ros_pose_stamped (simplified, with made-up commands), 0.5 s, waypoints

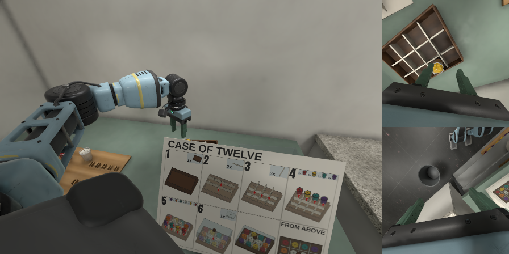R 330 -303 189, 0 1 -100, 0 100 1, 110. L 530 467 117, 1 0 -100, 7 100 0, 55. Base. Head 42 35. Camera 158 58 525, 61 55 -57, 67 -74 0
right_pose: {position: {x: 0.3301, y: -0.3033, z: 0.1889}, orientation: {x: 0.001, y: -1.000, z: -0.004, w: 0.001}}
right_gripper: {position: 0.1100}
left_pose: {position: {x: 0.5302, y: 0.4665, z: 0.1166}, orientation: {x: 0.033, y: 0.999, z: -0.002, w: 0.003}}
left_gripper: {position: 0.0554}
base: {forward: 0.0000, left: 0.0000, turn_left: 0.000}
head: {pan: 0.734, tilt: 0.610}

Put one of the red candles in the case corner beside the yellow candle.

right_pose: {position: {x: 0.3301, y: -0.3028, z: 0.1890}, orientation: {x: 0.001, y: -1.000, z: -0.004, w: 0.001}}
left_pose: {position: {x: 0.3924, y: 0.5845, z: 0.1178}, orientation: {x: 0.032, y: 0.999, z: -0.003, w: 0.001}}
base: {forward: -0.0002, left: -0.0001, turn_left: 0.000}
